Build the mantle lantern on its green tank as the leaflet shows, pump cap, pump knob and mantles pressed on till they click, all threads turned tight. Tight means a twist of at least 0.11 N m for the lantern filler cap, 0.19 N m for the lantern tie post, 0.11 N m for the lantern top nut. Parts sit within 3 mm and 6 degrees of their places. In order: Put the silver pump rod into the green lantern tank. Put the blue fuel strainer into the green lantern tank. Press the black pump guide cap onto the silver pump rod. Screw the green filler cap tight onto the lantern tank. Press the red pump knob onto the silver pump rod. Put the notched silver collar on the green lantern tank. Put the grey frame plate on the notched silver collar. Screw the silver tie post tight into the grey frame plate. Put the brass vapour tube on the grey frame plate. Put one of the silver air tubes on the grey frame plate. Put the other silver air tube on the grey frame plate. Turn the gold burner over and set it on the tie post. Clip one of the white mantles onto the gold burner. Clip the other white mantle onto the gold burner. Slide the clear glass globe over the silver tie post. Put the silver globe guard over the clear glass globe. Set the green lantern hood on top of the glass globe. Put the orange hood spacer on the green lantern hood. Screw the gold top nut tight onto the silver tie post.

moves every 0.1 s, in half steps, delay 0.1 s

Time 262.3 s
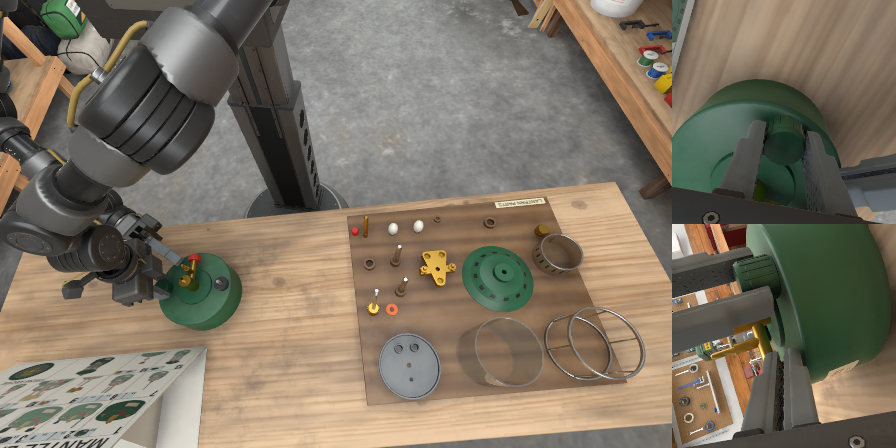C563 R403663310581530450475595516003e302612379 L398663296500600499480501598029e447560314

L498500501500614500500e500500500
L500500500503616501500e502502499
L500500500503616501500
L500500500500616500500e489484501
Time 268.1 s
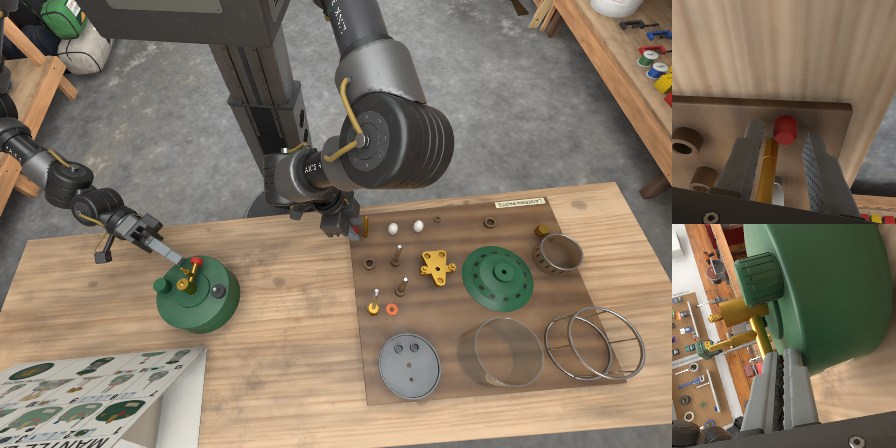C563 R404663310582530451475595516003e303612378 L501678333537593495514500599032e512573310

hold
hold
L500498500500500500468
hold
hold
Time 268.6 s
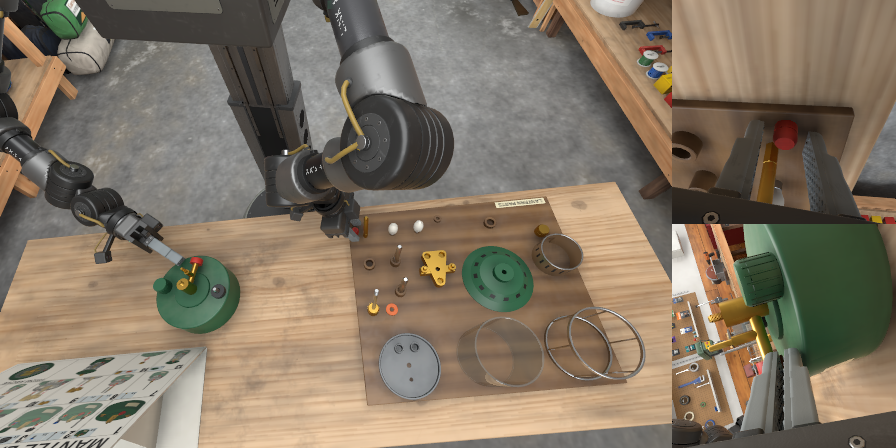C563 R404663310582530451475595516003e303612378 L501678333537593495514500599029e512573311

hold
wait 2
L499494498
L499482498
L489472494500498500500
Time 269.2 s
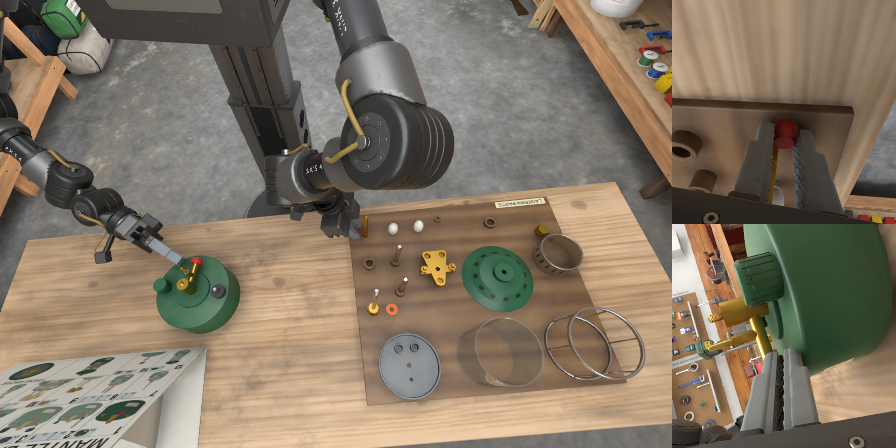C563 R404663310582530451475595516003e303612378 L501678333537593495514500599017e512573311

L472468487
L446466474
L423468461500498500500
L405468451499496498500
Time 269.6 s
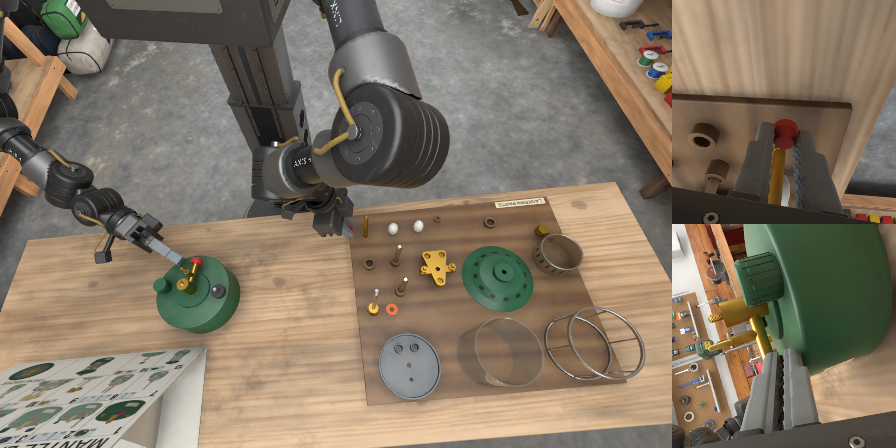C563 R404663310582530451475595516003e303612378 L495672330537593495513500599017e508568308

L394468447502496499500e407466484
L389466445500496500500e397450486
L388466444e396450493
L386466444500498500500e405458500
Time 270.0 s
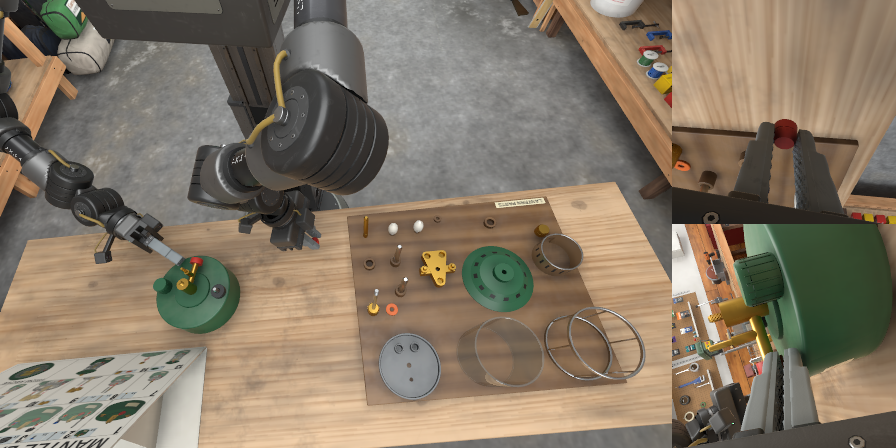C563 R404663310582530451475595516003e303612378 L475665320537593496510500599017e490561305

L386468444501496502500
L393468448e410468510
L394468447500496500500e400462517
L405470451e410472519
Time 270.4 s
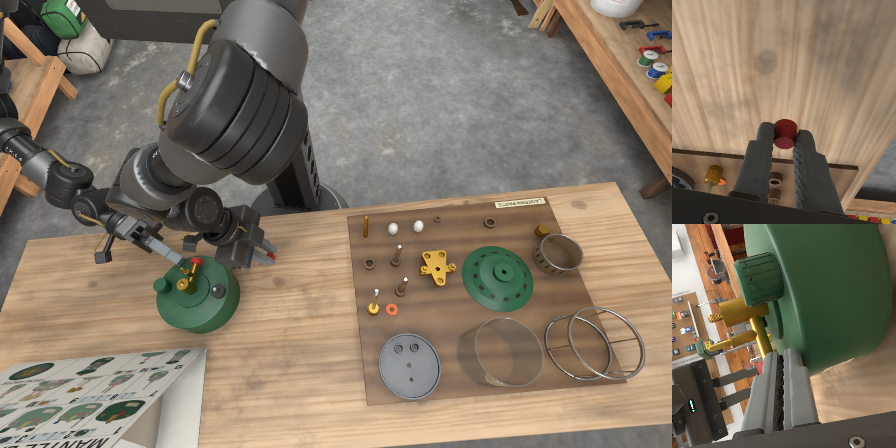C563 R404663310582530451475595516003e303612378 L453658309537593498508499600017e471554306

L415474458498498501500e427486518
L429480465498498501500e439494519
L440488470
L457500478
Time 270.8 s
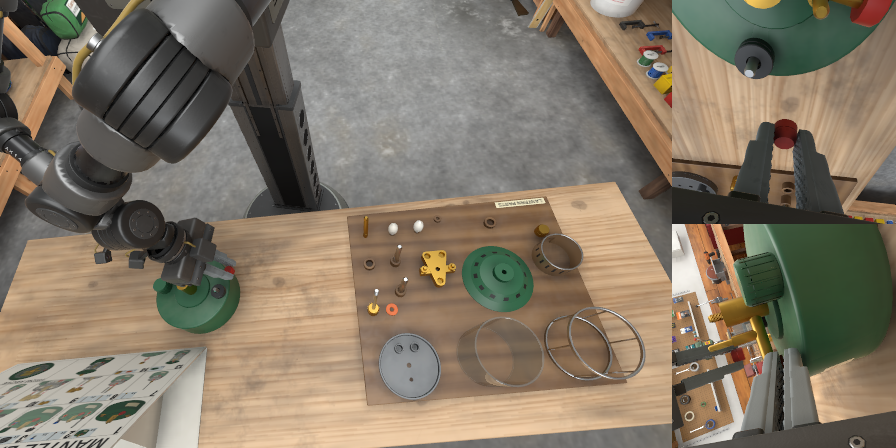C563 R404663310582530451475596516003e303612378 L435653300537593498506500600017e455549310

L474514486
L490518493
hold
hold
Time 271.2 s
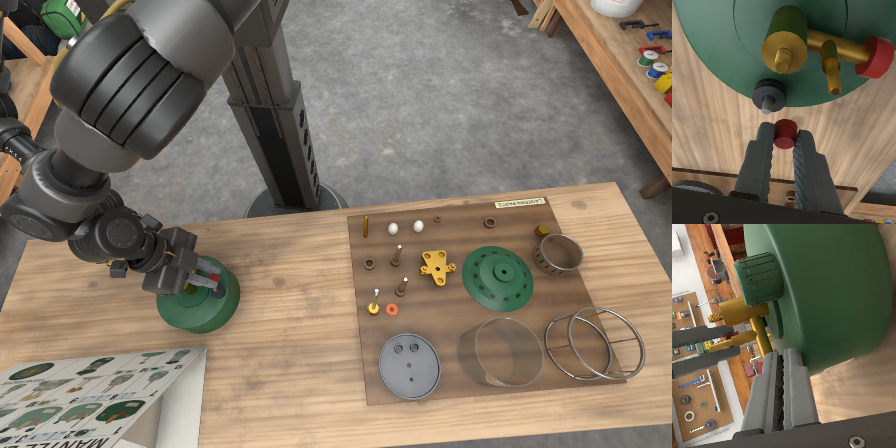C563 R404663310582530451475596516003e303612378 L429654297537593498506500600017e448552313

hold
L498494490500498500500
L496490482
L495496480
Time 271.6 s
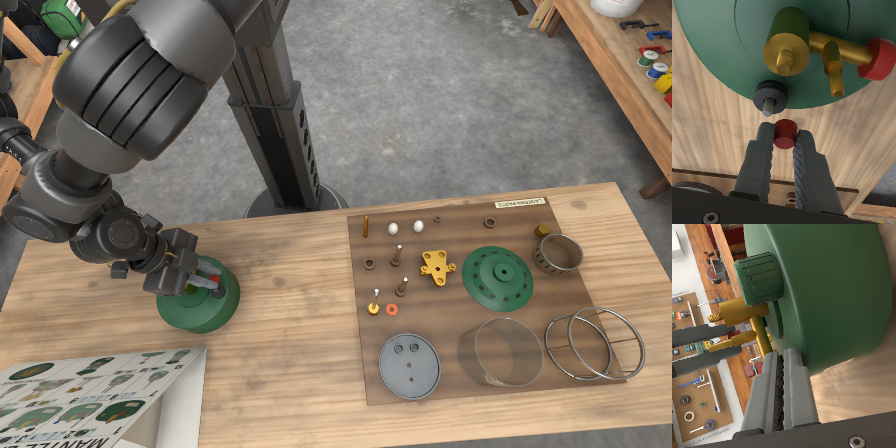C563 R404663310582530451475595516003e303612378 L429654297537593498506500600017e448552313

L496508482
hold
hold
hold
